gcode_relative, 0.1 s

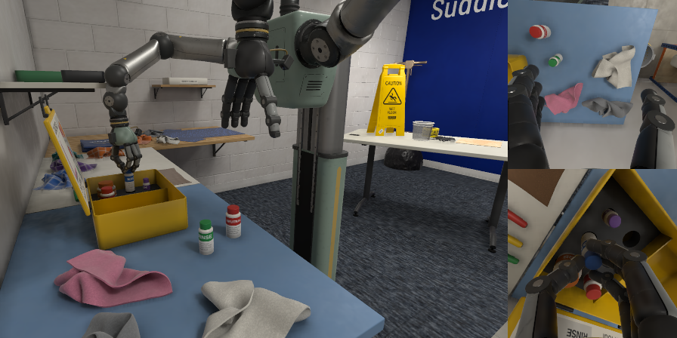R 574 -224 130, -5 7 -100, -72 69 9, 18, tips 0 -18 145, 23 2 145, 0 18 148, -23 0 145. L 399 369 342, 0 1 -100, -2 100 1, 126, tips 0 76 145, 23 -74 147, 0 -74 147, -23 -74 147. Base. Camera 670 853 412, -48 -83 -28, -87 49 1

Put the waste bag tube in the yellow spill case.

T1 G91 G1 X-0.3 Y-0.4 Z-2.3 A0.0 B0.0 C0.0 S3.6
